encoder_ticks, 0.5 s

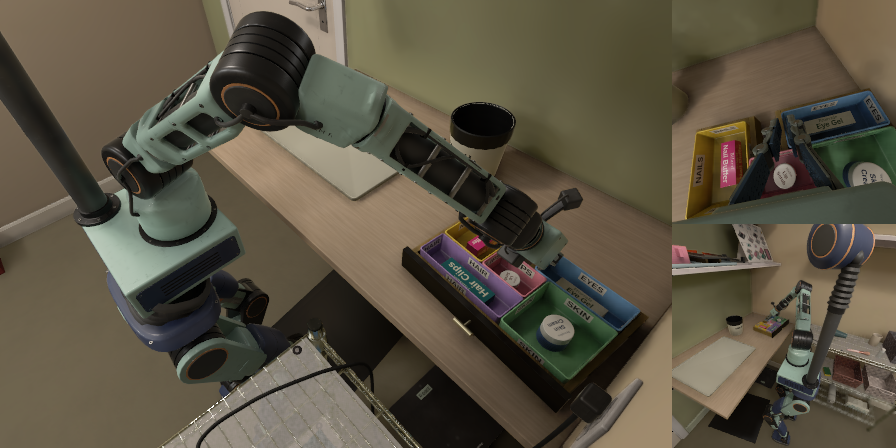R joints 74 49 23 86 35 25 93, 504 -511 81, 64 -10 -76, -11 -99 5, 13. Torso joints 364. Base. Camera -81 -650 712, 41 54 -73, 75 -65 -7
2888,2609,2309,3031,2451,2331,3110,13,364,0,0,2048

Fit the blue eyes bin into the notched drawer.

2918,2456,2308,3135,2474,2384,3131,54,364,0,0,2048
